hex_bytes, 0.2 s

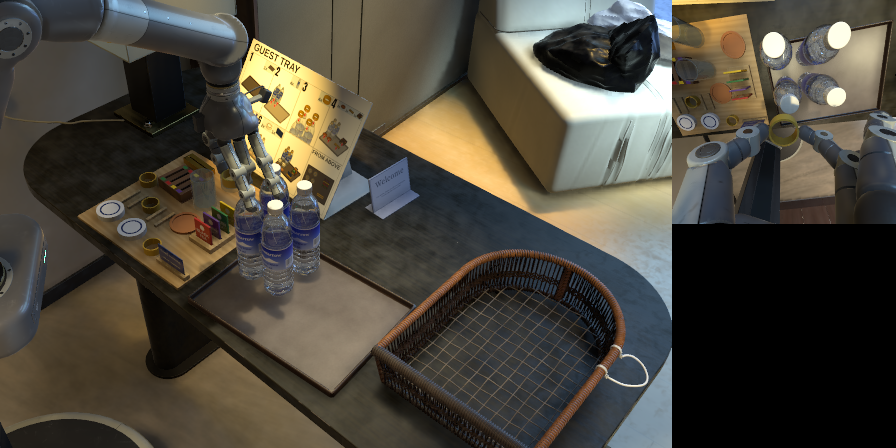R -185 886 1158, 1 100 -2, 63 -2 -77, 37, tips 0 -32 176, 30 113 166, 0 29 178, -30 111 168. Base. Camera 1934, 1 66 75, 100 -2 0

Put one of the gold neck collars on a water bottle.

A259527B8800800800DA2800800800800800800800800800800800800800800800
